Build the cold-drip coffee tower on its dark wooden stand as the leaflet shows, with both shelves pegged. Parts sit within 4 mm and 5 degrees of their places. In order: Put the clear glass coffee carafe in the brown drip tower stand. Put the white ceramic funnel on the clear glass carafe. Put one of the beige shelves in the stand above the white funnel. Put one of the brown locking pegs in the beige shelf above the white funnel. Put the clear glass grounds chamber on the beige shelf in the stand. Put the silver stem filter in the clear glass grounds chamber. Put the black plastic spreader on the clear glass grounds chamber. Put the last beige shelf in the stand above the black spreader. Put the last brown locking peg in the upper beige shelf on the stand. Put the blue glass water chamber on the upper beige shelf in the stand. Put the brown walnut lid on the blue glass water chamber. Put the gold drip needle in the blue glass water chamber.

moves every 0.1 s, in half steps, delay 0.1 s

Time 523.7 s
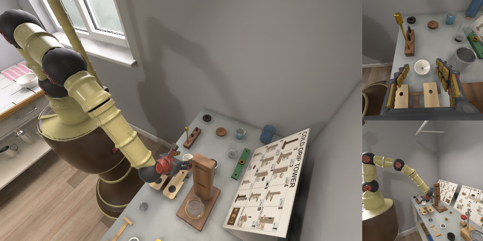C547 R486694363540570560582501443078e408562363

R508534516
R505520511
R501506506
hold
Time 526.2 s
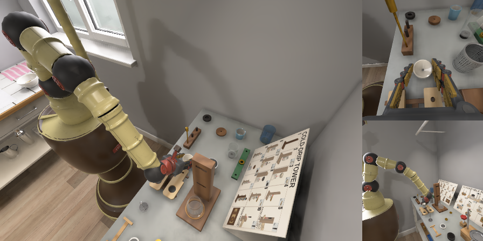C547 R488701366540570560582502443053e411567363

R497478499
R496458496500502500500
R492446479500508500500
R487448462500516500500
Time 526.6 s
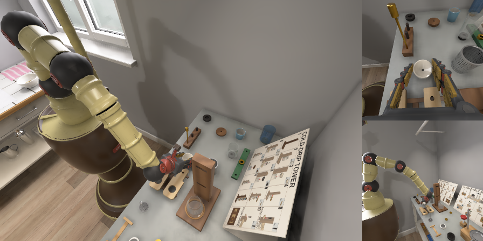C547 R488697366540570559582501443053e410564364

R482446442500522500500
R478444430500526500500
R476444427500528500500
R476444427500530500500
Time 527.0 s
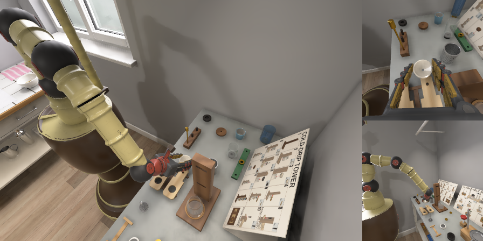C547 R484686355549570552572501431053e402556364

R476438422500532500500
R476434418500532500500
R478436417500534500500
R483442417500536500500
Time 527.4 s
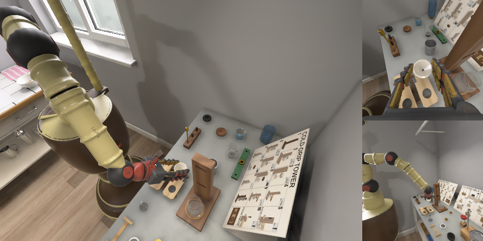C547 R480673338560570539554501416053e393547364

R490450422500534500500
R501460430500530500500
R509474442500528500500
R518484451500526500500
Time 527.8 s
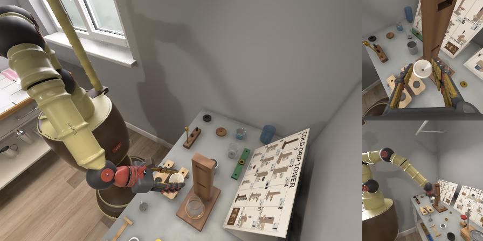C547 R478663321568570524532501405053e387541364

R528496459498524501500
R540508464498522501500
R549520469499522498500
R553526471499522498500
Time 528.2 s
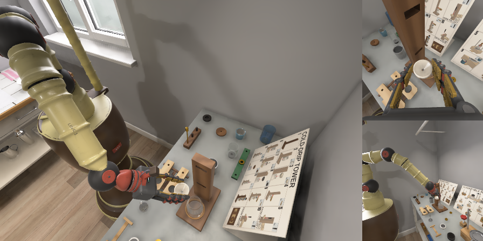C547 R484663311570570512515502401053e389541363

R540532482499514498500
R527530495499506498500
R510520502
hold
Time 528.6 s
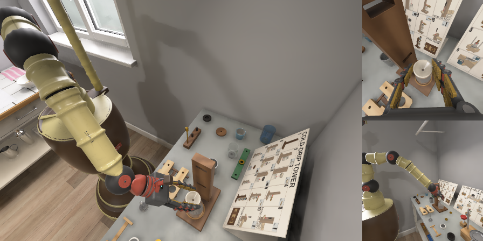C547 R493670306571570505504502400053e395547360

Re509496495
hold
hold
hold
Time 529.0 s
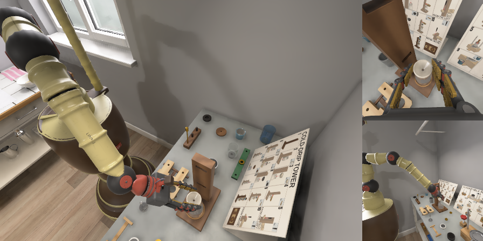C547 R493671307572570504504501400053e396548360

hold
R499496503
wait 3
R499498503
R499502503
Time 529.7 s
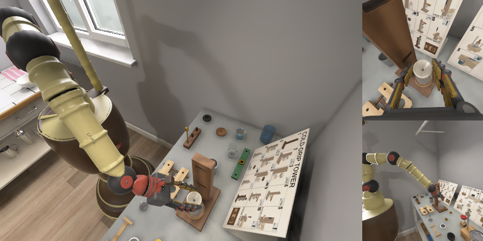C547 R493671307572570504504502400053e396548360

R498506501
R498506501499500503500
R498504501
R498504501
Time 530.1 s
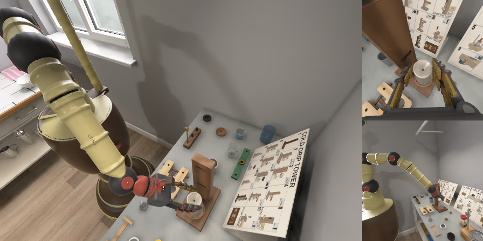C547 R493673307571570504504502400053e396549360

R498506501
R498508501
R498506501
R498504501
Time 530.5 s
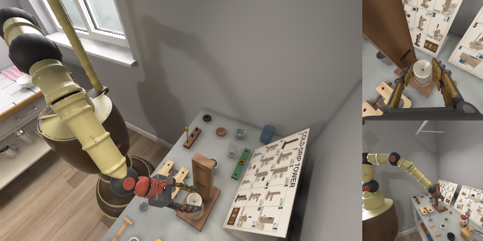C547 R493675307571571504504501400053e397550359

R498502501
R498504501
hold
hold
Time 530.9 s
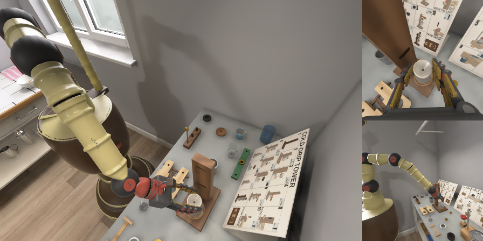C547 R493676307571571504504501400053e397551359

hold
R499498503500500500514
hold
hold
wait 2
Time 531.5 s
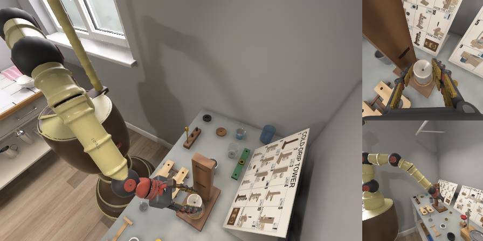C547 R493677307571571504504501400053e397551359

R498496501
hold
hold
R496492502
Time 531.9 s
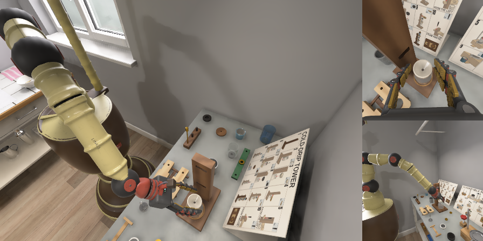C547 R493677307571571504504501400067e397551359

R486472503
R473452505500496500500
R461448515500484500500
R455456527500474500500
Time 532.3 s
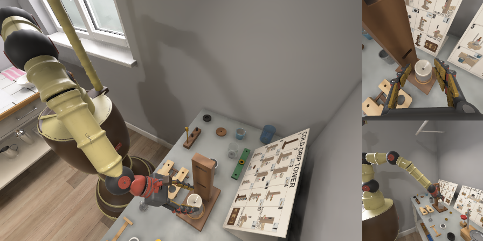C547 R490670307571571505506501400067e395547360

R452466533500466500500
R452474538500462500500
R452484542501460502500
R450492543501460502500
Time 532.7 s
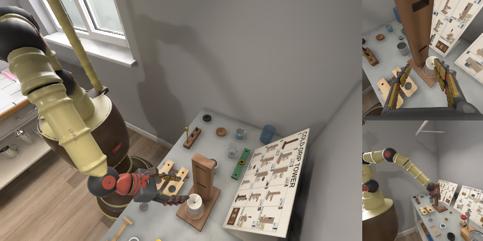C547 R480664314568570522530500405067e390542360

R449504546503460501500
R451516545502458499500
R459526539500458500500
R469532531501460502500
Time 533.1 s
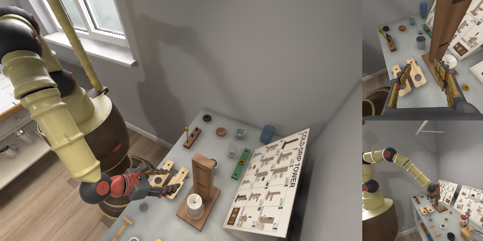C547 R470666323559570540556500417067e389542358

R483542520501460502500
R496550509500462500500
R506558504500466500500
R512560501500470500500
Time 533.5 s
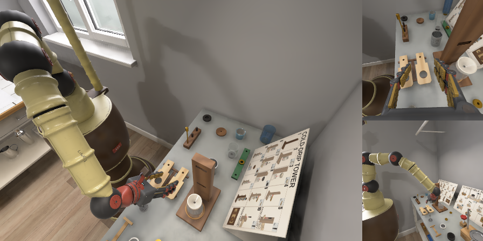C547 R467676326545570555577501436067e395550350

R512560505500480500500
R510552511
R504528512
hold
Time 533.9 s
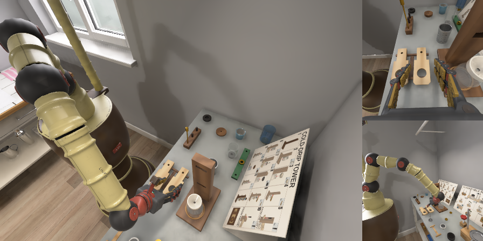C547 R470688327538570561584502446067e402561343

R498494501
R498498501500500500500
hold
hold
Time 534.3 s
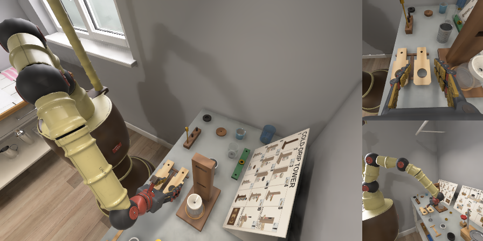C547 R470689328538570561584501446067e402562343

R501512511
R501528520
R505542522
R505544515499502498500
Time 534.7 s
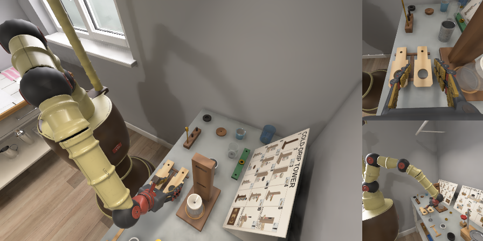C547 R470692329538570561584501446067e403564343

R504536512
R502522508
R500508504
R497500504500500500500
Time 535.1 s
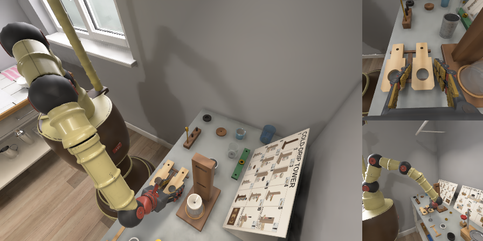C547 R471700332539570561584501446067e405569342

R499496503
R501496502500500500483
hold
hold
hold
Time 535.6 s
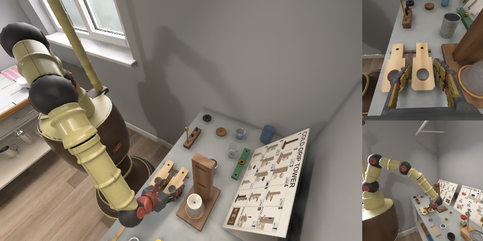C547 R471700332539569561584501446067e405570342

hold
hold
hold
hold
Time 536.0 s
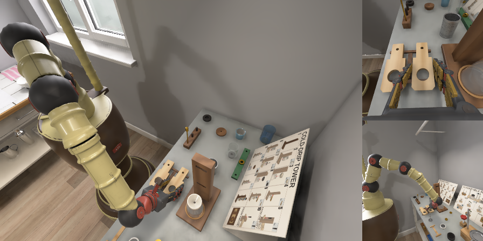C547 R471700332539569561584501446059e405570342

hold
hold
hold
hold
R498478501
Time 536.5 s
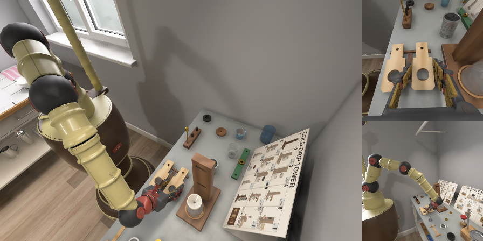C547 R471700332539569561584501446059e405570342

R498456496e493482508
R497442481
R494442465
R492438448
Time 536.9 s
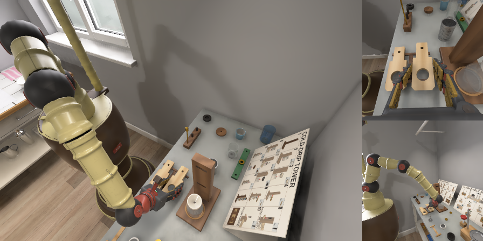C547 R471693330539570560584501445059e403565343

R490434436
R491428428
R492426426
R497430428
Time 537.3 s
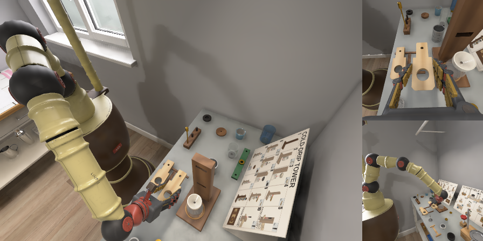C547 R469680317539569561584501445059e400560340

R505438430
R516450438
R526462444
R539476449
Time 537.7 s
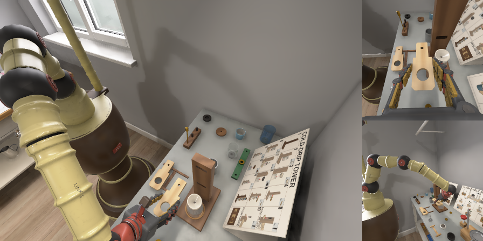C547 R470667301538569561584501446059e400559334

R549486455
R553496467
R549500482
R538502508
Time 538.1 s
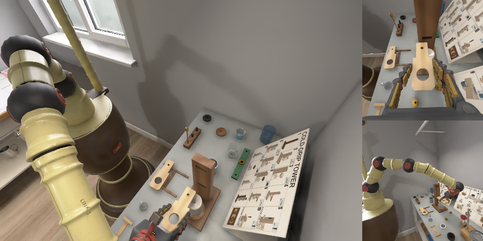C547 R480665291538569561584502446059e405566327

R526504525
R512502523
Re504516504
hold
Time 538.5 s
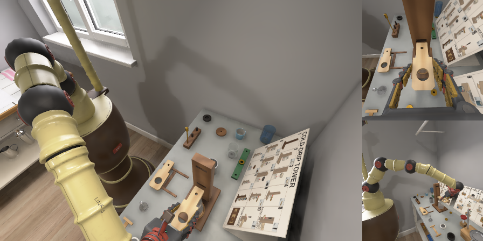C547 R486666293538570561584501446059e408567328

hold
hold
R501496506
R503494510
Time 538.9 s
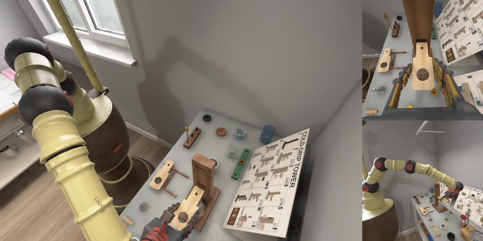C547 R486666293538569561584501446059e408568328

R504494512
R504494512
R503496510
R503494510
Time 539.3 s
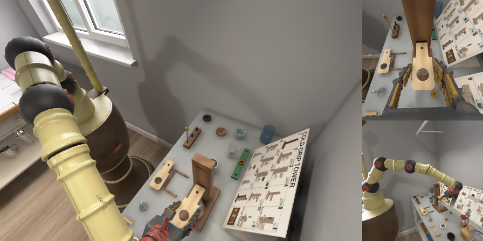C547 R487666295538569561584501446059e409567329

R504494512
R504494512
R504496512
R505498513
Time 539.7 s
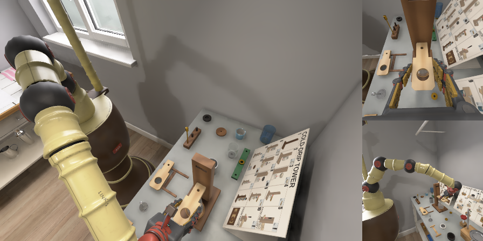C547 R488666296538569561584501446059e409566330

R506496512
R506496512
R505496511
R506496512
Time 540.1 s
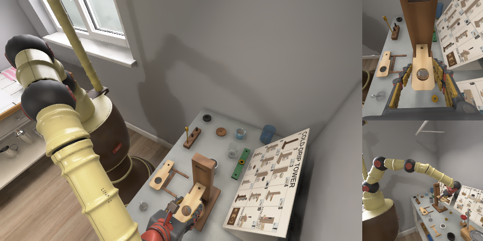C547 R489666298538570561584501446059e410566331

R506496512
R505496511
R505496511
R505496511
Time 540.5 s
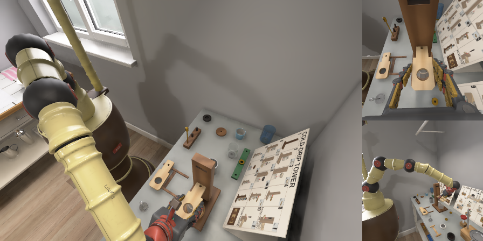C547 R491666300538570561584501446059e410565332

R506496512
R506496512
R506494512
R506496512
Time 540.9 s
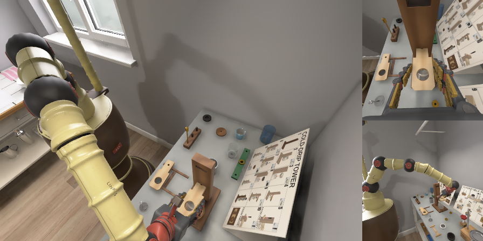C547 R492666302538569561584501446059e411565333

R506496512
R505496511
R505496511
R505496511
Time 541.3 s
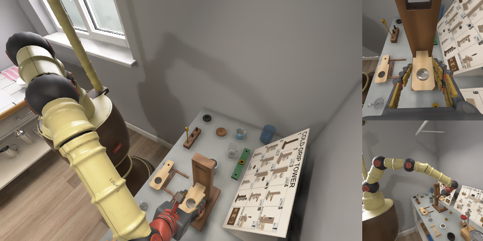C547 R493666304538570561584501446059e412564334

R506496512
R505494511
R505496511
R505496511
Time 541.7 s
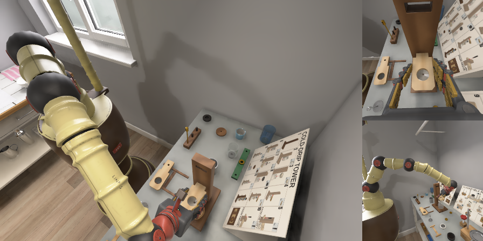C547 R494666306538570561584501446059e412564335

R506496512
R506496512
R506496512
R506496512
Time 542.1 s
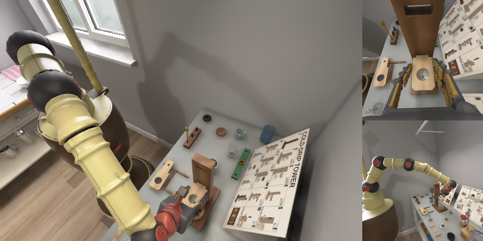C547 R496666308538570561584501446059e413563336

Re503512505
hold
hold
R501496502499502498514
